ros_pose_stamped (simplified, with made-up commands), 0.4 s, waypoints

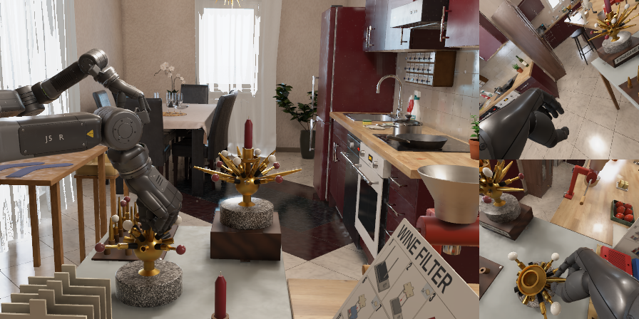R 481 -358 1071, -18 43 -88, 90 -28 -32, 3, tips 15 35 125, 16 62 125, 7 44 67, -10 42 60, -22 40 55. L 490 333 1183, 9 -2 -100, -98 18 -9, 26, tips 15 -26 125, 21 -67 125, 4 -67 125, -12 -67 122, -28 -70 109. Base. Camera 397 -1275 1391, 26 94 -20, 96 -26 2
right_pose: {position: {x: 0.4805, y: -0.3584, z: 1.0707}, orientation: {x: -0.798, y: -0.552, z: -0.051, w: 0.238}}
right_gripper: {position: 0.0032}
right_thumb: {thumb_x: 0.0151, thumb_y: 0.0347, thumb_z: 0.1245}
right_index: {index_x: 0.0159, index_y: 0.0617, index_z: 0.1252}
right_middle: {middle_x: 0.0067, middle_y: 0.0441, middle_z: 0.0673}
right_ring: {ring_x: -0.0100, ring_y: 0.0417, ring_z: 0.0603}
right_little: {little_x: -0.0217, little_y: 0.0401, little_z: 0.0548}
left_pose: {position: {x: 0.4898, y: 0.3325, z: 1.1835}, orientation: {x: -0.641, y: 0.766, z: -0.035, w: 0.030}}
left_gripper: {position: 0.0258}
left_thumb: {thumb_x: 0.0152, thumb_y: -0.0265, thumb_z: 0.1245}
left_index: {index_x: 0.0209, index_y: -0.0672, index_z: 0.1254}
left_middle: {middle_x: 0.0039, middle_y: -0.0673, middle_z: 0.1249}
left_ring: {ring_x: -0.0124, ring_y: -0.0674, ring_z: 0.1217}
left_little: {little_x: -0.0276, little_y: -0.0697, little_z: 0.1092}
base: {forward: 0.0000, left: 0.0000, turn_left: 0.000}

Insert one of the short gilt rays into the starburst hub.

right_pose: {position: {x: 0.4832, y: -0.3641, z: 1.0851}, orientation: {x: -0.798, y: -0.551, z: -0.050, w: 0.238}}
right_gripper: {position: 0.0117}
right_thumb: {thumb_x: 0.0151, thumb_y: 0.0283, thumb_z: 0.1245}
right_index: {index_x: 0.0149, index_y: 0.0657, index_z: 0.1252}
right_middle: {middle_x: 0.0067, middle_y: 0.0441, middle_z: 0.0698}
right_ring: {ring_x: -0.0100, ring_y: 0.0417, ring_z: 0.0623}
right_little: {little_x: -0.0217, little_y: 0.0401, little_z: 0.0564}
left_pose: {position: {x: 0.4898, y: 0.3325, z: 1.1835}, orientation: {x: -0.641, y: 0.766, z: -0.036, w: 0.029}}
left_gripper: {position: 0.0255}
left_thumb: {thumb_x: 0.0152, thumb_y: -0.0265, thumb_z: 0.1246}
left_index: {index_x: 0.0209, index_y: -0.0671, index_z: 0.1247}
left_middle: {middle_x: 0.0032, middle_y: -0.0673, middle_z: 0.1254}
left_ring: {ring_x: -0.0124, ring_y: -0.0673, ring_z: 0.1217}
left_little: {little_x: -0.0275, little_y: -0.0696, little_z: 0.1092}
base: {forward: -0.0001, left: 0.0001, turn_left: 0.000}
